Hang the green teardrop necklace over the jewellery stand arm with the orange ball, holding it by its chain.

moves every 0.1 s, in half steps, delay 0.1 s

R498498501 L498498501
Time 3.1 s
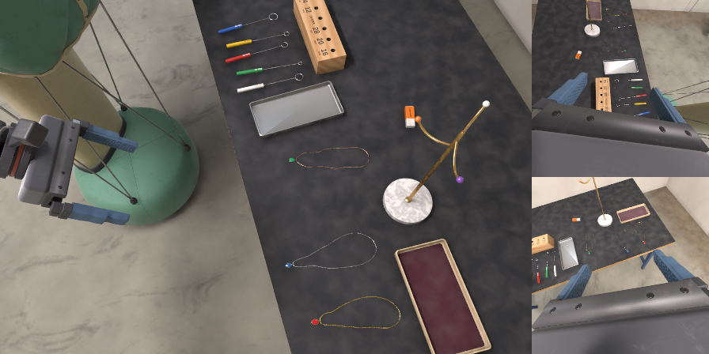C566 R443631304576564499508489401110e317676256 L510630469503566425400505500110e453678584

R508506509498498501500
R524518517491492504500
R547534532484486506500
R568546545478482510500
R580554555476478512500e612522510
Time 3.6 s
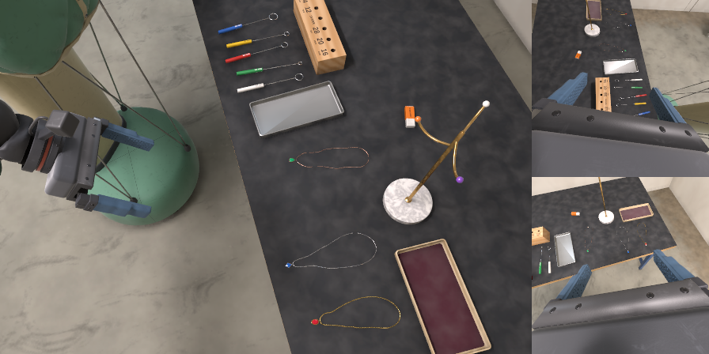C566 R450637309574567499515481403110e322675255 L510630469503566425400505500110e453678584

R581556557476478512500e615532519
R581560559476476512500e613534527
R577556556476476510500e608528531
R579556557476474510500
R578556554478476510488
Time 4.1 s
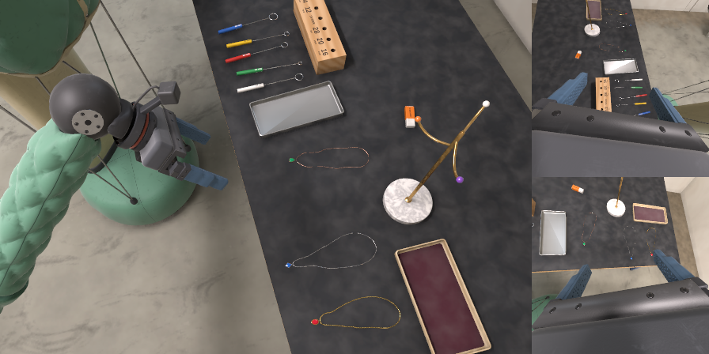C566 R472652323567574498537464414110e349680260 L510630469503566425400505500110e453678584

R582558555478474510500
R580558553478474510474
R579558552479474508500
R580556553481474509486
R580556555481474509500
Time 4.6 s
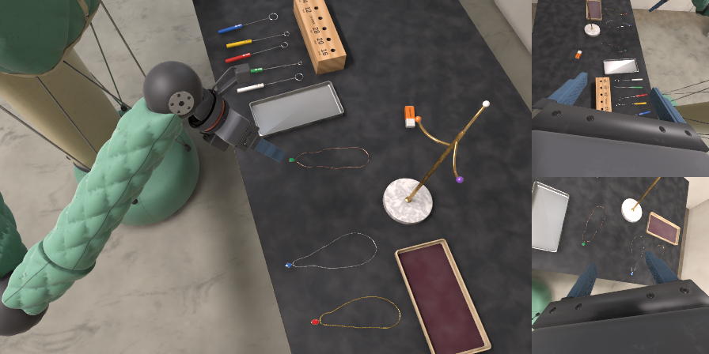C566 R491666336561579497557454432084e372684268 L511630469503566425400505500110e453678585

R580556553481474509486
R580558555481472509500
R580558553481472509485e577508552 L496496499
R580560553483472510500
R578560548483472508486
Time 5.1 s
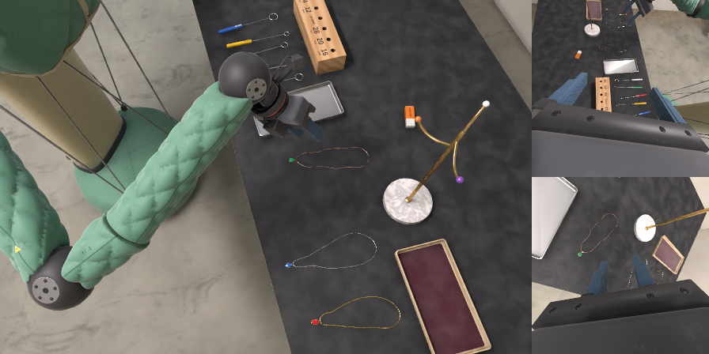C566 R515683352554584497576450459041e393685279 L510630469503566425400505500110e453678585

R576562545483472508500
R577568543483470508493
R575574535483470508500
R570582525483470508500
R563584512486472506500e541508545
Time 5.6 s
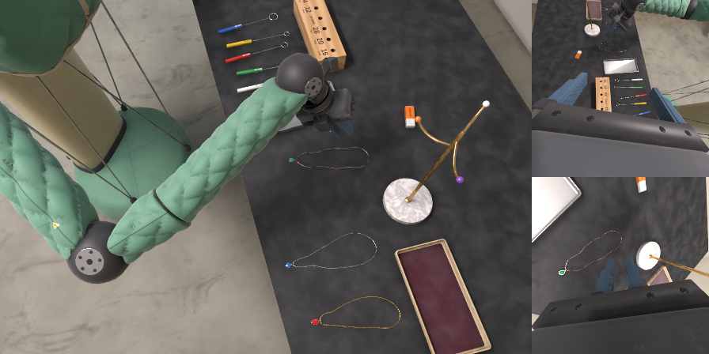C566 R535702362548588496587452488020e409684291 L510630469503566425400505500110e453677585

R551580503488476505500e531512538
R537568496491480504500e523510530
R524546495493486502500e519504522
R512526495498492501500e513504518
R505508497500496500500e511504514
